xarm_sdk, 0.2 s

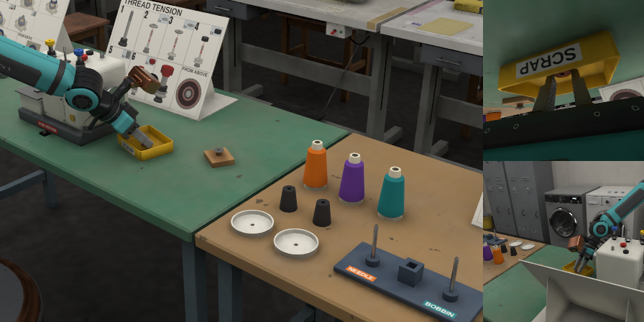R 441 -441 21, 50 -41 -76, 63 78 0, 25. Camera -930 -1293 819, 81 34 -47, 39 -92 0
arm.set_servo_cartesian([441.0, -440.7, 21.5, -179.9, 40.1, 140.9])
arm.set_gripper_position(192)

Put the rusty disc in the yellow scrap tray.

arm.set_servo_cartesian([440.7, -440.7, 22.1, -179.9, 40.1, 140.9])
arm.set_gripper_position(308)
